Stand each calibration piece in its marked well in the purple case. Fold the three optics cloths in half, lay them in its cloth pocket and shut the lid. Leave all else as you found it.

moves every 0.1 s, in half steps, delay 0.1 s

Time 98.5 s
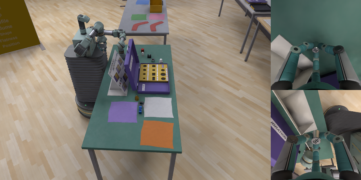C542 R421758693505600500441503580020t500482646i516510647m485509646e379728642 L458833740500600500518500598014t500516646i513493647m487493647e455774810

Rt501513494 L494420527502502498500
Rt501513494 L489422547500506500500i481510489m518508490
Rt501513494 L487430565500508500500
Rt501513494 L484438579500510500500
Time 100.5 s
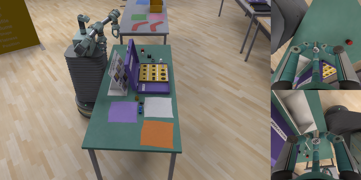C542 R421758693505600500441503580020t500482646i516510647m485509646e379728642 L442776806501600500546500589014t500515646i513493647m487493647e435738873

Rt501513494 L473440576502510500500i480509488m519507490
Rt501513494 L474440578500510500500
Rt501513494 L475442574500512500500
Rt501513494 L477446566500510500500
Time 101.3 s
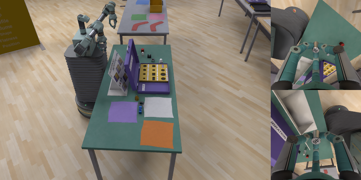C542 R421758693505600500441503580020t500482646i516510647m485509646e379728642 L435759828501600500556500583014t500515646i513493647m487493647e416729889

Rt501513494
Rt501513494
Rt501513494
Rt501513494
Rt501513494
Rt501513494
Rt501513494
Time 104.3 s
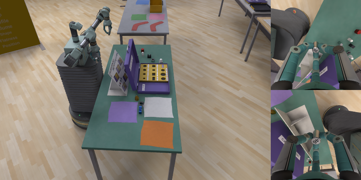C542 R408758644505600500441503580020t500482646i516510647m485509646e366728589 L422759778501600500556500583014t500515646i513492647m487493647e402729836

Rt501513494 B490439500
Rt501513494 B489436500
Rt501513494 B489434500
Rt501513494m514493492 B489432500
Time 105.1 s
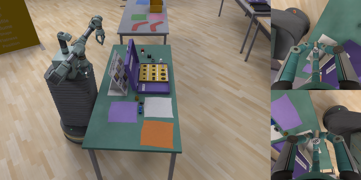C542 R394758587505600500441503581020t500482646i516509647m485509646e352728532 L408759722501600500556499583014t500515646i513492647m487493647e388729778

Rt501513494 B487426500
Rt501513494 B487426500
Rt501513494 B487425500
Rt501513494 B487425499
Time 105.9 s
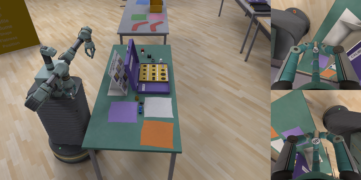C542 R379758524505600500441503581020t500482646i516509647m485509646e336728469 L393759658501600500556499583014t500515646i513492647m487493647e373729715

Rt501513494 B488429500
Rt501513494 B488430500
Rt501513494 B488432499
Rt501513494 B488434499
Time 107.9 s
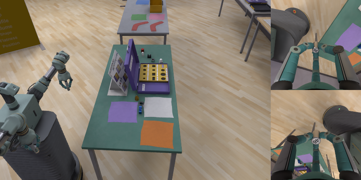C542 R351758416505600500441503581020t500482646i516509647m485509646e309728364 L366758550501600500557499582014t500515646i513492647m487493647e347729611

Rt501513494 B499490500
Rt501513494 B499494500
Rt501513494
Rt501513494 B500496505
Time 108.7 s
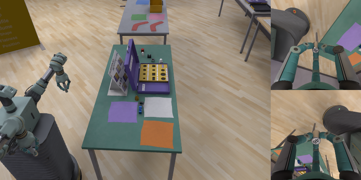C542 R354758412505600500438503578020t500482646i516509647m485509646e315728357 L363759547501600500553500585014t500515646i513492647m487493647e340729605

Rt501513494 Li479510487m519506490 B500468538
Rt501513494 B501463544
Rt501513494 B501458550
Rt501513494 B501454556
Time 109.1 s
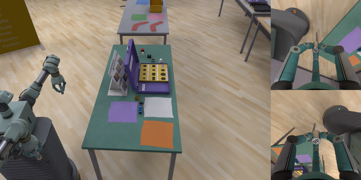C542 R362758406505600501429503570020t500482646i516509647m485509646e332728347 L355759541501600500543499590014t500515646i513493647m487492647e325729596

Rt501513494 B502450561
Rt501513494 B502446566
Rt501513494 B502442570
Rt501513494 B503439573
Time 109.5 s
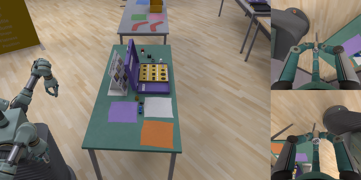C542 R377758400505600502417503556020t500482646i516509647m485509646e359728337 L345759532501600500525500597014t500515646i513493647m487492647e304729579

Rt501513494 B504436577
Rt501513494 B503434580
Rt501513494 B503433582
Rt501513494 B504431583
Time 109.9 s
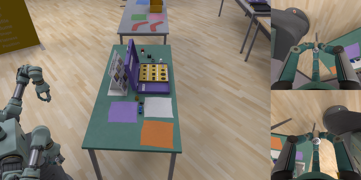C542 R397758397504600503406503535020t500482646i516509647m485509646e394728331 L335759517500600501502499600014t500515646i513493647m487492647e283729554

Rt501513494 B504430585
Rt501513494 B504430586
Rt501513494 B504430585
Rt501513494 B504430584
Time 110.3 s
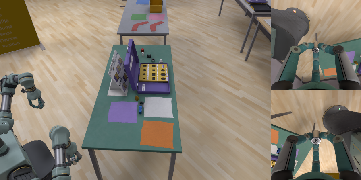C542 R418758399504600504401503510020t500482646i516509647m485509646e433728335 L327759500500600501476499597014t500515646i513493647m487492647e269729522

Rt501513494 B504431584
Rt501513494 B504432582
Rt501513494 B504434579
Rt501513494 B503436577
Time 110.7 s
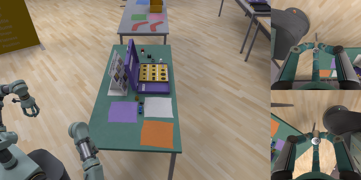C542 R438758406502600505401503485020t500482646i516509647m485509646e468728347 L325759481500600501453499588014t500515646i513493647m487492647e263729489

Rt501513494 B503439574
Rt501513494 B502443569
Rt501513494 B502447565
Rt501513494 B502450561
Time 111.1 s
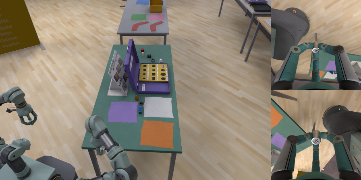C542 R454759416501600505407503464020t500482646i516509647m485509646e494728365 L328758465500600501435499576014t500515646i513493647m487492647e264729460

Rt501513494 B502454556
Rt501513494 B501459550
Rt501513494 B500464544
Rt501513494 B500468537
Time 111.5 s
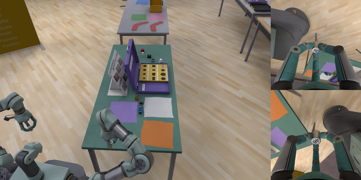C542 R464759426500600505414503450020t500482646i516509647m485509646e511728381 L331759454500600501424499565014t500515646i513493647m487492647e269729439

Rt501513494 B500474531
Rt501513494 Li478509487m518507490 B500479525
Rt501513494 B500485518
Rt501513494 B500491511
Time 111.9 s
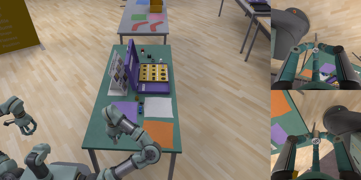C542 R468758431500600505419503442020t500482646i516509647m485509646e519728389 L334759448500600501418499558014t500515646i513493647m487492647e273729429

Rt501513494 B500496505
Rt501513494 B500496501
Rt501513494 B500492500
Rt501513494 B500486500
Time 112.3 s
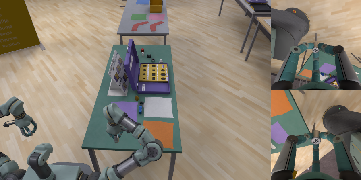C542 R469758432500600505419503441020t500482646i516509647m485509646e521728390 L334759447500600501417500556014t500515646i513492647m487492647e275729428

Rt501513494 B500479500
Rt501513494 B500473499
Rt501513494 B500467499
Rt501513494 B500462500
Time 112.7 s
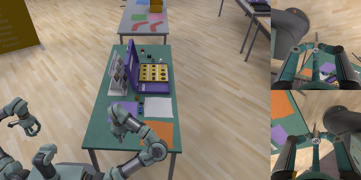C542 R479758432500600505419503441020t500482646i516509647m485509646e532728389 L344759446500600501418499557014t500515646i513492647m487492647e286729427

Rt501513494 B500457500
Rt501513494 B500452500
Rt501513494 B500447500
Rt501513494 B500443500
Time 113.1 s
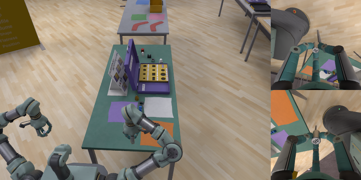C542 R498758430500600505419503441020t500482646i516509647m485509646e552728388 L363759445500600501417500557014t500515646i513492647m487492647e306729426

Rt501513494 B500440500
Rt501513494 B500437500
Rt501513494 B500434499
Rt501513494 B500431499
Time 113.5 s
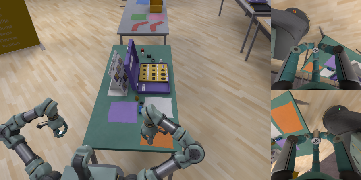C542 R525758428500600505419503441020t500482646i516509647m485509646e579728386 L390759443500600501418499557014t500515646i513492647m487492647e333729424

Rt501513494 B500430500
Rt501513494 B500429500
Rt501513494 B500428499
Rt501513494 B500428499
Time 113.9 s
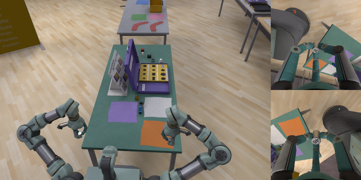C542 R555758426500600505419503441020t500482646i516509647m485509646e610728383 L421759440500600501418499557014t500515646i513492647m487492647e364729421

Rt501513494 B500428500
Rt501513494 B500429500
Rt501513494 B500431500
Rt501513494 B500433500
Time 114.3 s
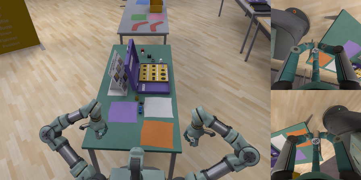C542 R586758423500600505419503441020t500482646i516509647m485509646e640728381 L452759438500600501418499557014t500515646i513492647m487492647e394729419

Rt501513494 B500436500
Rt501513494 B500439499
Rt501513494 B500442499
Rt501513494 B500446500
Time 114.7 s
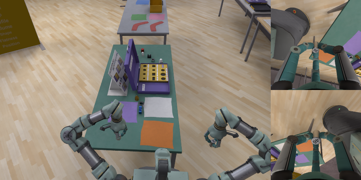C542 R614758421500600505419503441020t500482646i516509647m485509646e667728378 L479759436500600501418499557014t500515646i513492647m487492647e421729417

Rt501513494 B500450500
Rt501513494 B500455500
Rt501513494 B500460500
Rt501513494 B500466500
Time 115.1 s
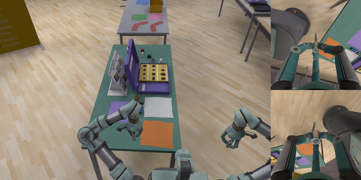C542 R635759419500600505419503441020t500482646i516509647m485509646e687728377 L500758434499600501418499557014t500515646i513492647m487492647e441729415

Rt501513494 B500472500
Rt501513494 B500477500
Rt501513494 B500483500
Rt501513494 B500489500
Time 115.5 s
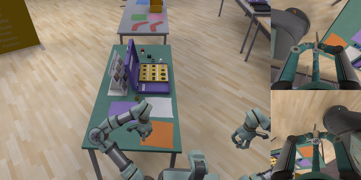C542 R646758418500600505419503441020t500482646i516509647m485509646e697728376 L511759433500600501418499557014t500515646i513492647m487492647e451729415

Rt501513494
Rt501513494 B500497503
Rt501513494 B500493509
Rt501513494 B500487516
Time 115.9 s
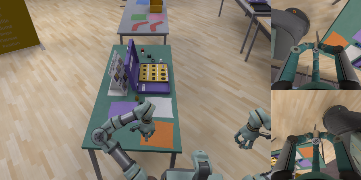C542 R648758419500600505419503441020t500482646i516509647m485509646e699728377 L513759433500600501417499556014t500515646i513492647m487492647e453729413

Rt501513494 B501482522
Rt501513494 B501476529
Rt501513494 B502470536
Rt501513494 B502465543
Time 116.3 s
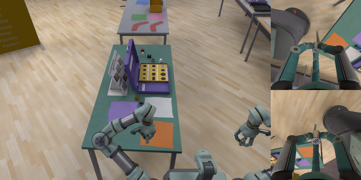C542 R651758424500600505424503435020t500482646i516509647m485509646e707728388 L516759428500600501413499550014t500515646i513492647m487492647e458729403

Rt501513494 B503461548
Rt501513494 B503456554
Rt501513494 B504452559
Rt501513494 B504448564
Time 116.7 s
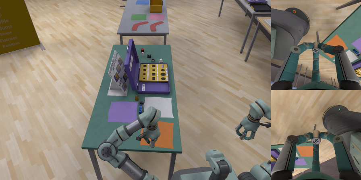C542 R656758436499600505435503424020t500482646i516509647m485509646e717728410 L522759420500600501407500536014t500515646i513492647m487492647e469729386

Rt501513494 B504444568
Rt501513494 B505441572
Rt501513494 B506438576
Rt501513494 B506436579
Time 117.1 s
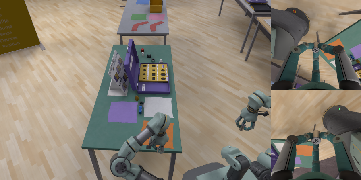C542 R661758454498600505452503413020t500482646i516509647m485509646e726728442 L533759410500600501401499516014t500515646i513492647m487492647e489729365

Rt501513494 B506434582
Rt501513494 B507432583
Rt501513494 B507431584
Rt501513494 B507431585
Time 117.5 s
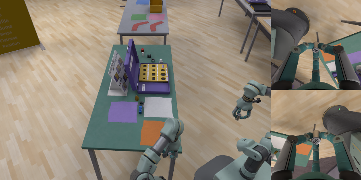C542 R662758476497600504475503403020t500482646i516509647m485509646e727728480 L548759402499600500400499492014t500515646i513492647m487492647e517729347

Rt501513494 B507430586
Rt501513494 B507430585
Rt501513494 B507432584
Rt501513494 B506433583
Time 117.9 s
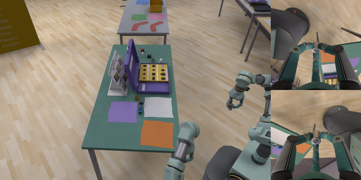C542 R657758498496600503500503400020t500482646i516509647m485509646e719728519 L565759398499600500406499467014t500515646i513492647m487492647e549729337

Rt501513494 B506434581
Rt501513494 B506437578
Rt501513494 B506440574
Rt501513494 B505442571
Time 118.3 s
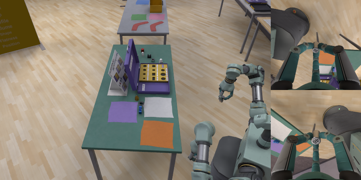C542 R647758517495600502524503403020t500482646i516509647m485509646e702728551 L582758398499600500416499445014t500515646i513492647m487492647e580729334

Rt501513494 B504445567
Rt501513494 B504449562
Rt501513494 B504453557
Rt501513494 B503458552
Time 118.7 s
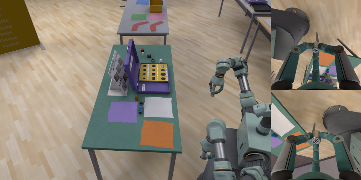C542 R636758530495600501542503409020t500482646i516509647m485509646e684728574 L595758401499600500429499430014t500515646i513492647m487492647e605729338

Rt501513494 B502463546
Rt501513494 Lt500490496i477509486 B502468540
Rt501513494 B502472534
Rt501513494 B501478527
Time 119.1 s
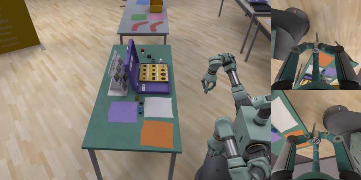C542 R626758538495600500554503416020t500482646i516509647m485509646e670728587 L604759404499600500439499421014t500515646i513492647m487493647e620729342

Rt501513494 B500483520
Rt501513494 B500489513
Rt501513494 B500495507
Rt501513494
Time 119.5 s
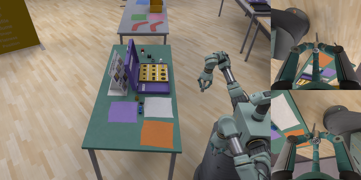C542 R622759541495600500558503419020t500482646i516509647m485509646e664728591 L607758406499600499443499418014t500515646i513492647m487493647e626729345

Rt501513494
Rt501513494
Rt501513494
Rt501513494
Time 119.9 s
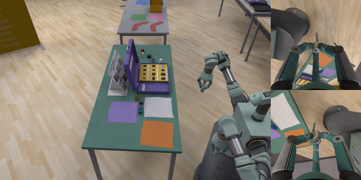C542 R622758540495600500559503419020t500482646i516509647m485509646e665728591 L607759405499600500443499418014t500515646i513492647m487493647e626729345

Rt501513494m513493493
Rt501513494
Rt501513494
Rt501513494
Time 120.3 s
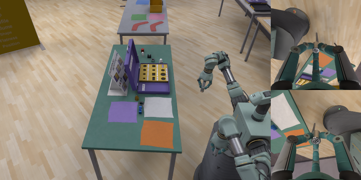C542 R622758540495600500559503419020t500482646i516509647m485509646e665728591 L607759405499600500443499418014t500515646i513492647m487493647e626729345

Rt501513494
Rt501513494
Rt501513494
Rt501513494 B501497500
Rt501513493 B502492500
Rt501513493 B503486500
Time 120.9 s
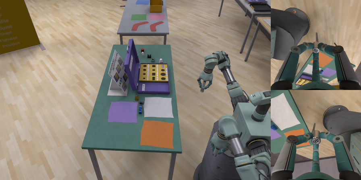C542 R622758541495600500559503419020t500482646i516509647m485509646e664728592 L607759406499600500443500418014t500515646i513492647m487493647e626729346

Rt501513494 B504481500
Rt501513494 B505476500
Rt501513494 B507471500
Rt501513494 B508467501
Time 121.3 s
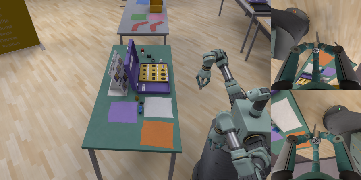C542 R621758551495600500559503419020t500482646i516509647m485509646e663728602 L606759417499600500443500418014t500515646i513492647m487493647e624729356

Rt501513494 B509462501
Rt501513494 B510458500
Rt501513494 B511454500
Rt501513494 B511450500
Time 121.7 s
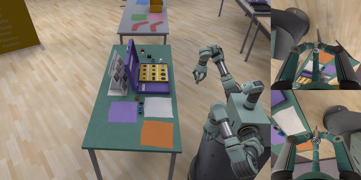C542 R618758569495600500559503419020t500482646i516509647m485509646e660728620 L603759434499600500443500418014t500515646i513492647m487493647e622729374

Rt501513494 Lt500489495i478510487 B512445500
Rt501513494m514494493 B513442501
Rt501513494 B514439501
Rt501513494 B515437500
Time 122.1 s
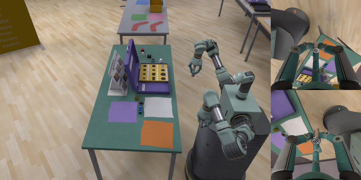C542 R614758594495600500559503419020t500482646i516509647m485509646e656728645 L599759459499600500443499418014t500515646i513492647m487493647e618729399

Rt501513494 B515434500
Rt501513494 B515432501
Rt501513494 B516430501
Rt501513494 B517429500
